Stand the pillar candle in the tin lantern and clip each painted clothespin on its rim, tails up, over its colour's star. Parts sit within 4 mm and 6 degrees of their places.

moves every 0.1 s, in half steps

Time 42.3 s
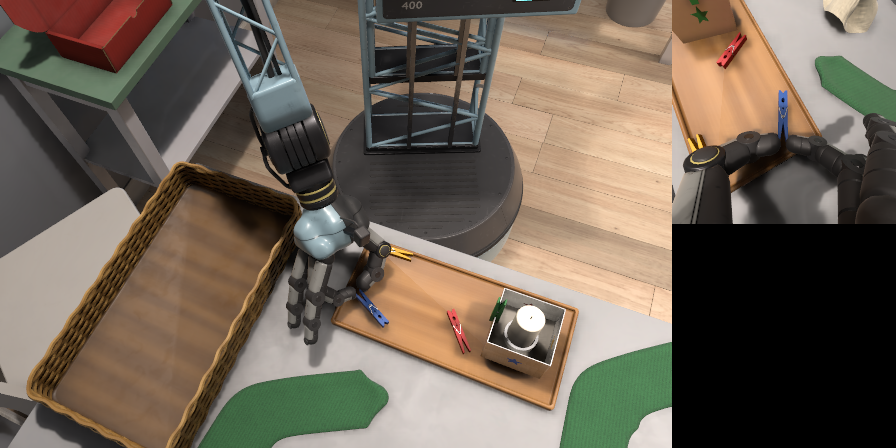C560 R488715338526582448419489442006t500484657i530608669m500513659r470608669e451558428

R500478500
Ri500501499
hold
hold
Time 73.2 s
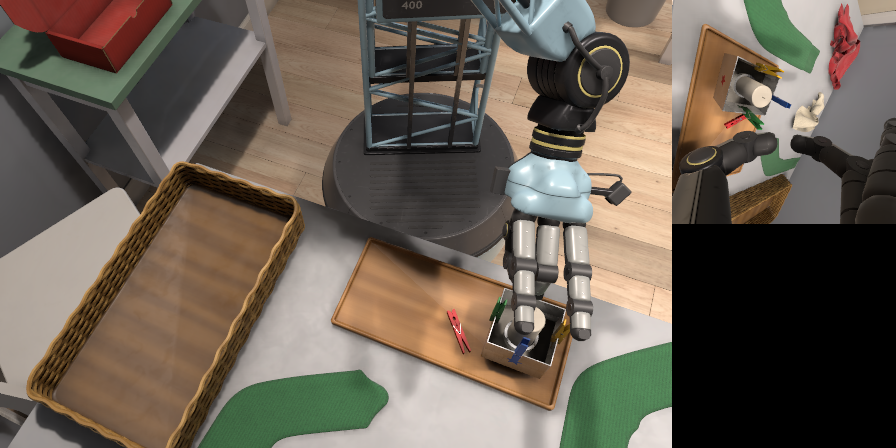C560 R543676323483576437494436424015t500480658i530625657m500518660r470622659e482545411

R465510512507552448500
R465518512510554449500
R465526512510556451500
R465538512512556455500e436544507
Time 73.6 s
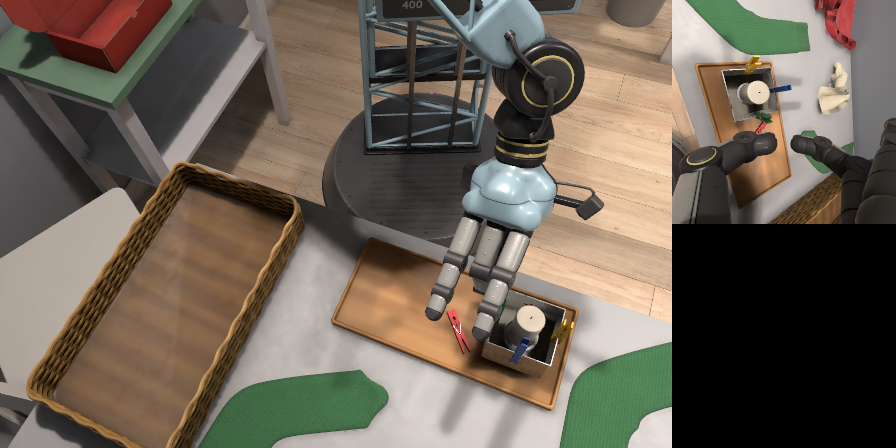C560 R537679325490584446447450432015t500480658i530625657m500518660r470622659e468551416

R465550512512554459500e436556499
R468564510512552463500e439564491
R472578509510546467500e447570483
R478590507509536476500e457576472
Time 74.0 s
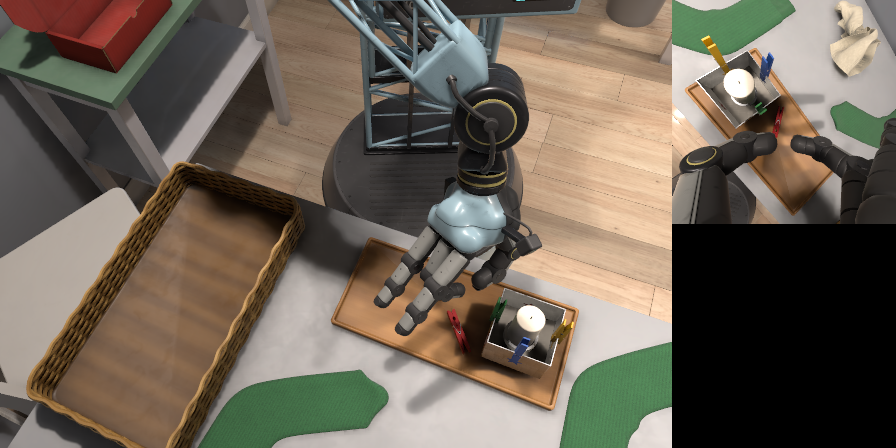C560 R529694328497591458410480462015t500480658i530625657m500518660r470622659e455564414

R486590505507524486500e468576465
R494576502504514492500
R498558502500506496500
R498538502
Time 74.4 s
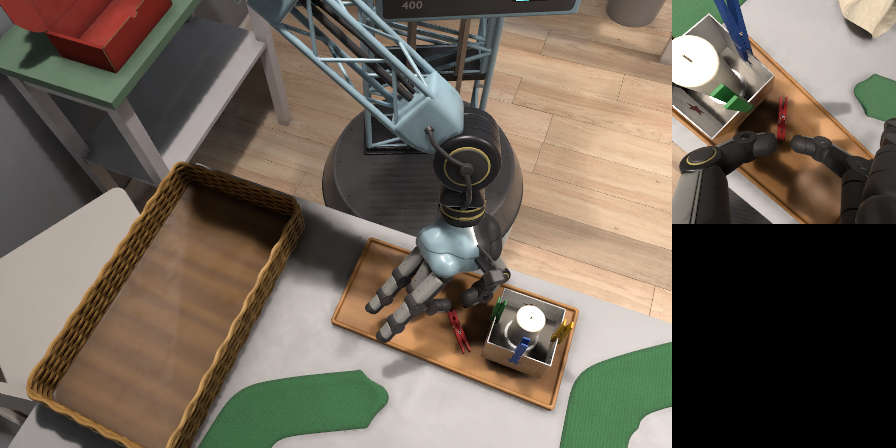C560 R527711329500592461404488474015t500480658i530625657m500518660r470622659e450578408

R500522500500500500500
R500508500
hold
hold
R500502500
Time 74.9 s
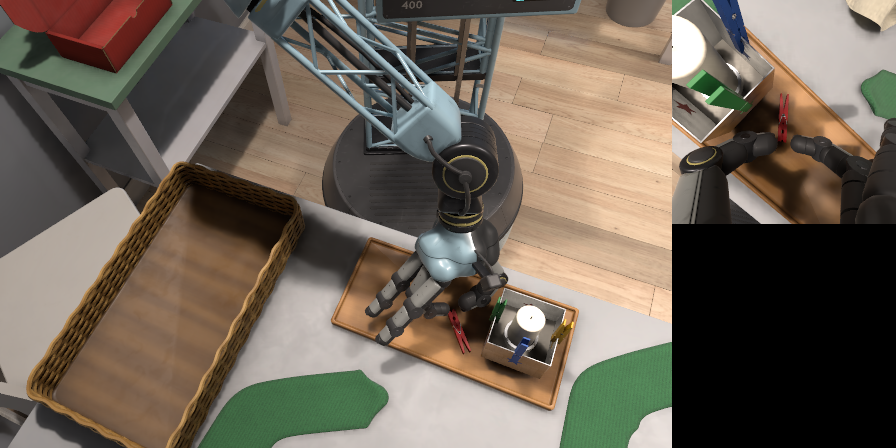C560 R526714329500592461404488474015t500480658i530625657m500518660r470622659e449581407

R500506498500502500500
R498508498
R498510498498502502500
R500510500
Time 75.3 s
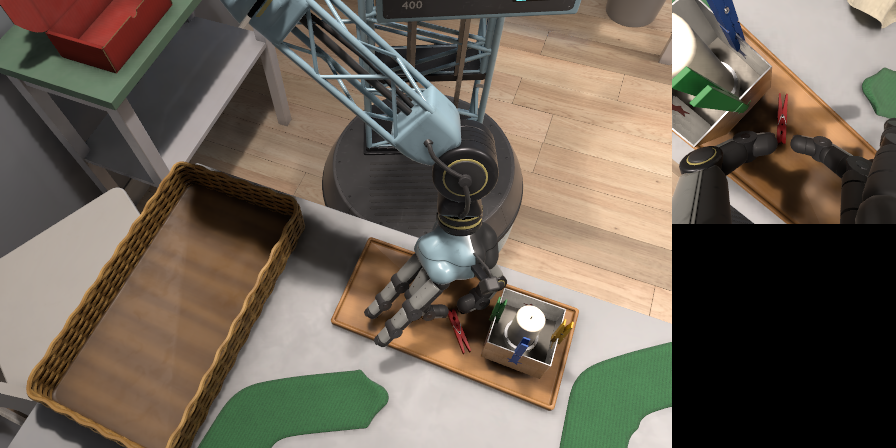C560 R526716329499592461404488475015t500480658i530625657m500518660r470622659e449582406

R500512500500500500500
R498512500
R498510500
R500510500
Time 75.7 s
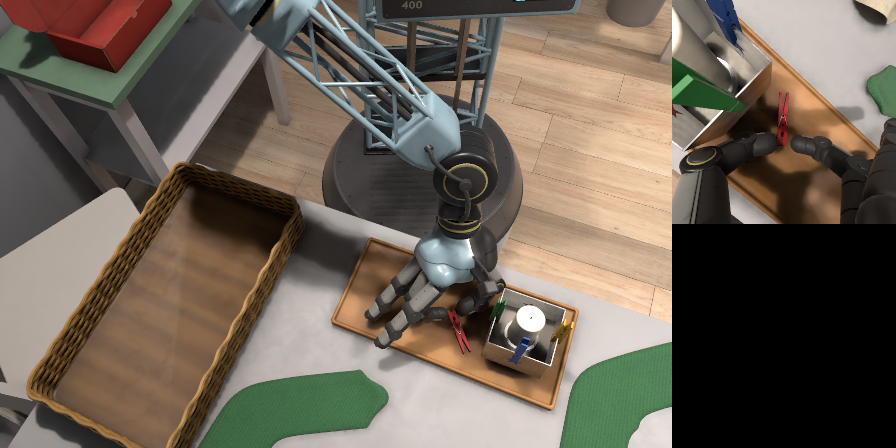C560 R526718329499592461404488475015t500480658i530625657m500518660r470622659e449584405

R500510500
R500510500
R500508500
R500498500
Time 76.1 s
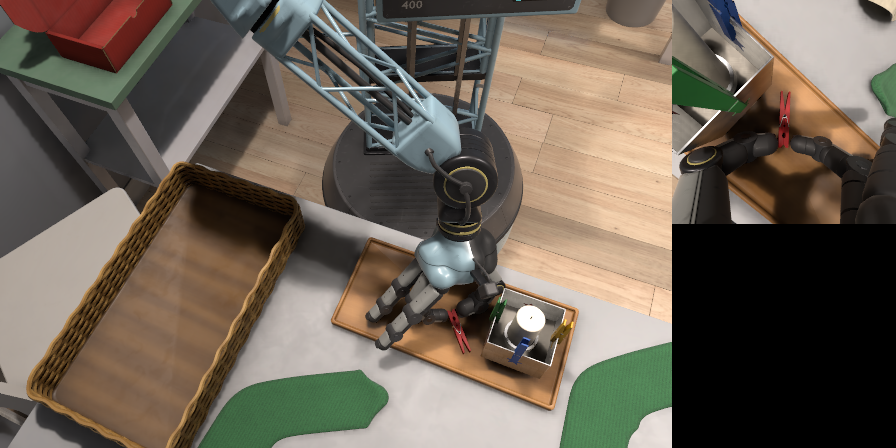C560 R526720329499592461404488475015t500480657i530625657m500518660r470622659e449586404

hold
hold
hold
hold
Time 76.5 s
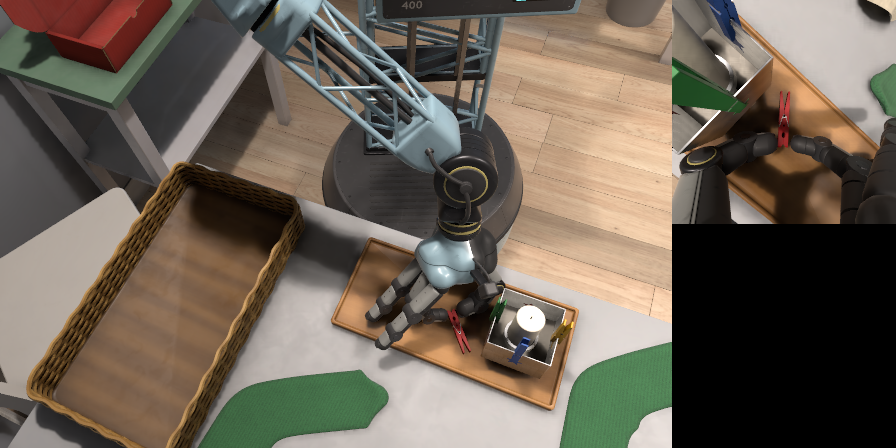C560 R526719329499592461404488475015t500480658i530625657m500518660r470622659e449585404

hold
hold
hold
Rt500501500m500499500r500502498
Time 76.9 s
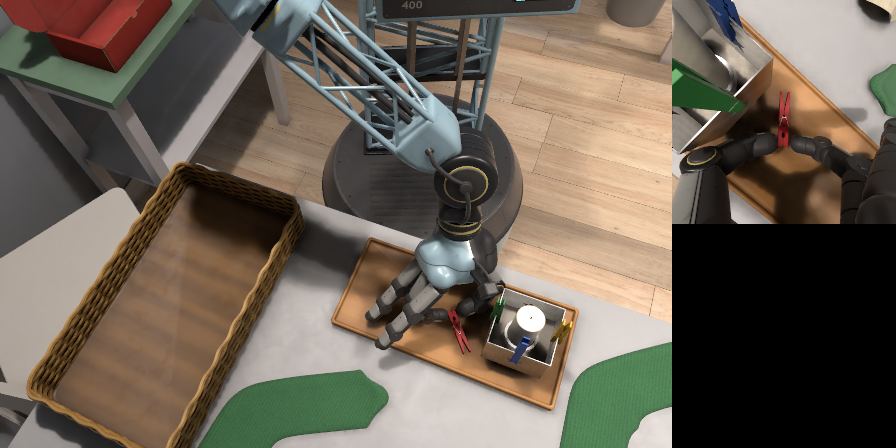C560 R526719329499592461404488475015t500480658i530625657m500518660r470622659e449585404

Rt500505500m500495500
hold
Rm500495500r500503497
Rt500504500m500495500
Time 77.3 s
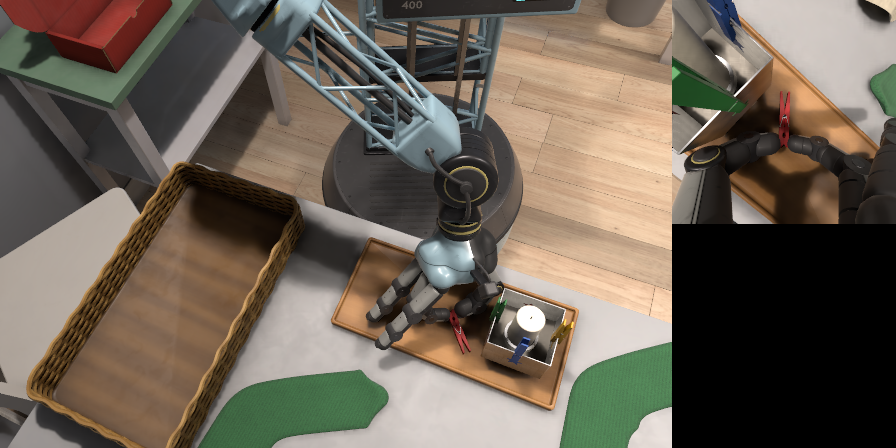C560 R526719329499592461404488475007t500484658i530625657m500514660r470621660e449585404

Rt500500499i500499501m500498499
Rt500501498i500496503m500496497r500501499
Ri500494506r500498502
Rt500503499i500493506m500495498r500496503
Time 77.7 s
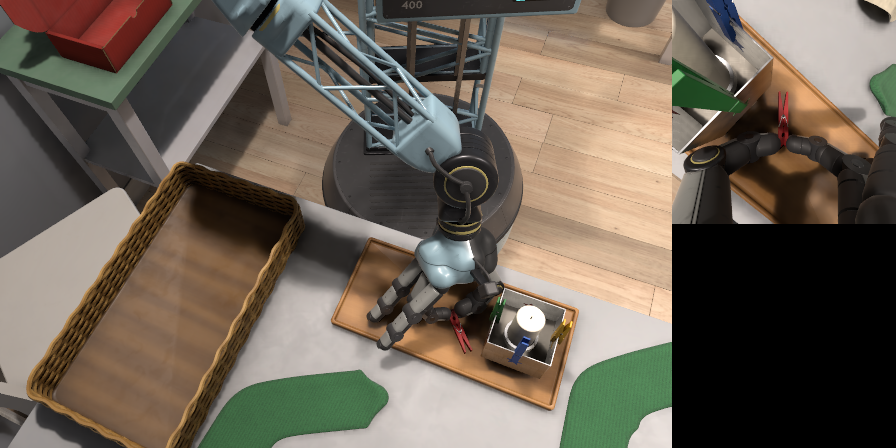C560 R526719329499592461404488475006t500484657i530621660m500513659r470619662e449585404

Rt500504499i500492506r500495504
Ri500492506m500494498r500494504
R498492502500496500500t500504498i500492506r500492506
R494484502502492502500i500492505m500493497r500493505
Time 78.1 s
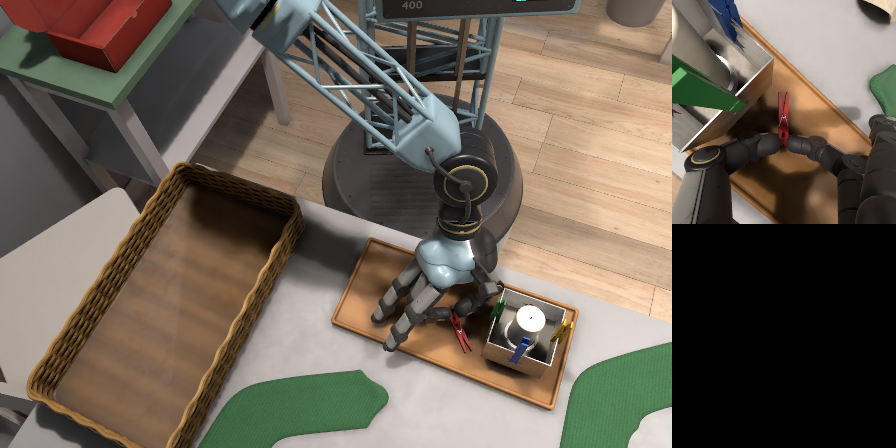C560 R526719329499592461404488474006t500484658i530612667m500513660r470612667e449584405

R488478505504482502500t500503499i500492505m500495498r500493504
R482476505506470502500t500502499i500496502m500497499r500500499
R474480507506460504500i500498501r500502498
R472486507506456504500m500496498r500499500e502458532
